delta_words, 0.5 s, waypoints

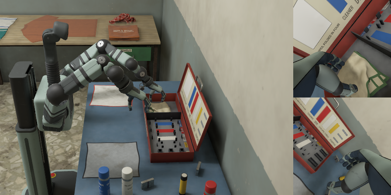R -14 822 1268, 0 100 1, 100 0 8, 53, tips 12 7 104, 18 72 106, 3 73 105, -11 73 102. L 89 1057 1724, 0 100 0, -100 0 -7, 53, tips 13 -6 105, 17 -72 105, 4 -72 105, -10 -73 102. Base. Camera 1132, 1 52 86, 100 -3 0

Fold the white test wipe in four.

R right 0 tipaway 0 close 1t500500500i500500500m500500500r500500500 L left 11 up 41 away 11 open 1t500499500i500500500m500501500r500501500 B500500500
